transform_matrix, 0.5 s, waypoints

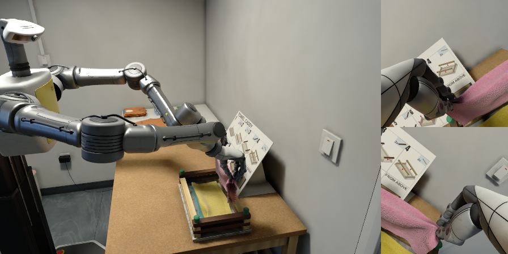R 804 -308 216, 17 0 -99, 99 0 17, 1, tips 16 37 135, 23 54 135, 6 54 137, -11 52 132. L 807 -108 215, 17 0 -99, -99 1 -17, 2, tips 16 -35 134, 27 -50 134, 8 -55 138, -11 -51 132. Base. Camera 492 -1099 771, 17 90 -39, 98 -20 -2
right matrix: 0.000 0.986 0.165 0.804 1.000 0.000 0.001 -0.308 0.001 0.165 -0.986 0.216; gripper: 0.001; thumb: 0.016 0.037 0.135; index: 0.023 0.054 0.135; middle: 0.006 0.054 0.137; ring: -0.011 0.052 0.132
left matrix: -0.005 -0.986 0.165 0.807 -1.000 0.006 0.003 -0.108 -0.004 -0.165 -0.986 0.215; gripper: 0.002; thumb: 0.016 -0.035 0.134; index: 0.027 -0.050 0.134; middle: 0.008 -0.055 0.138; ring: -0.011 -0.051 0.132
base: 0.000 0.000 0.000

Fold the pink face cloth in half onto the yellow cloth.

right matrix: 0.001 0.985 0.172 0.858 1.000 -0.001 0.000 -0.308 0.001 0.172 -0.985 0.211; gripper: 0.000; thumb: 0.019 0.060 0.126; index: 0.021 0.040 0.130; middle: 0.006 0.045 0.132
left matrix: -0.005 -0.985 0.172 0.862 -1.000 0.005 0.002 -0.108 -0.002 -0.172 -0.985 0.209; gripper: 0.000; thumb: 0.019 -0.059 0.126; index: 0.022 -0.040 0.130; middle: 0.006 -0.045 0.132; ring: -0.011 -0.052 0.132
base: 0.000 0.000 -0.001
